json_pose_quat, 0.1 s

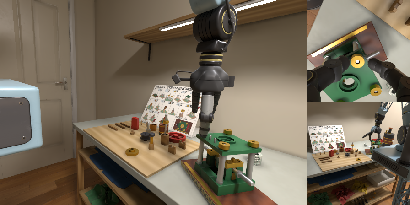R 559 -170 968, 8 4 -100, 89 44 8, 31, tips 0 -28 176, 30 125 157, 0 26 178, -30 125 156. Camera 132 -349 1096, 73 66 -15, 68 -74 5
{"arm": {"position": [0.559, -0.170, 0.968], "rotation": [0.022, 0.528, 0.848, 0.036], "gripper": 0.031, "thumb": [0.000, -0.028, 0.176], "index": [0.030, 0.125, 0.157], "middle": [0.000, 0.026, 0.178], "ring": [-0.030, 0.125, 0.156]}}

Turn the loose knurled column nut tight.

{"arm": {"position": [0.558, -0.169, 0.964], "rotation": [0.022, 0.530, 0.847, 0.037], "index": [0.030, 0.125, 0.156]}}
